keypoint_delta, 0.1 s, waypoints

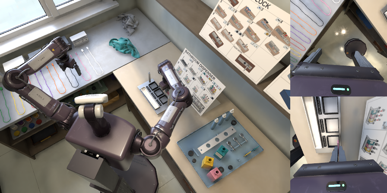R 80 1285 821, 0 100 0, 83 0 56, 3. L -541 1038 834, 0 100 0, 94 0 -35, 110. Base. Camera 2190, -5 86 52, 100 6 0

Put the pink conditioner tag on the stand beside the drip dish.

R450510520504500503496500497 L500500500500500500500500500 B499500500
